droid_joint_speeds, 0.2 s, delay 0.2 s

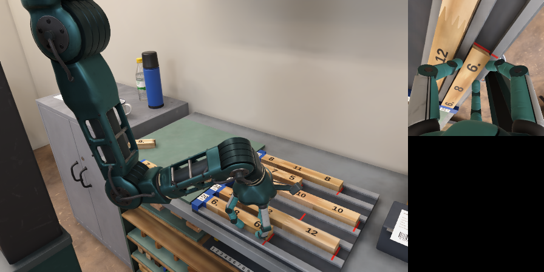R joints 62 3 116 36 -97 129, 292 -263 40, 0 0 -100, -100 -2 0, 48, tips 0 -38 153, 25 15 151, -26 15 151. Torso joints 737. Base. Camera -181 -561 579, 64 61 -46, 67 -74 -5

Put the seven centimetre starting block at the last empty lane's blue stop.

[-0.68, 0.03, 0.32, -0.07, -0.18, 0.36, 0.64, 0.000, 0.005, 0.000, 0.016, 0.008, 0.005, -0.015, 0.011, 0.005, 0.000, 0.000, 0.000, 0.00]
